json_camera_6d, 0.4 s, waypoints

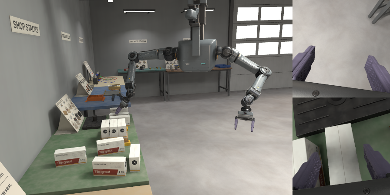R -271 130 2093, -61 78 16, -2 -22 97, 80. L 675 216 1551, -27 90 -35, -88 -8 48, 94. Base. Camera 688, -4 -97 -22
{"right": {"position": [-0.271, 0.130, 2.093], "rotation": [-0.793, -0.590, -0.153, -0.022, -0.223, 0.974], "gripper": 0.080}, "left": {"position": [0.675, 0.216, 1.551], "rotation": [-0.403, -0.433, -0.806, -0.875, -0.075, 0.478], "gripper": 0.094}, "base": [0.000, 0.000, 0.000]}

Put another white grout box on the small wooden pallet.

{"right": {"position": [-0.269, 0.174, 2.102], "rotation": [-0.793, -0.590, -0.153, -0.022, -0.223, 0.975], "gripper": 0.049}, "left": {"position": [0.676, 0.216, 1.551], "rotation": [-0.403, -0.433, -0.806, -0.875, -0.075, 0.478], "gripper": 0.094}, "base": [0.000, 0.000, 0.000]}
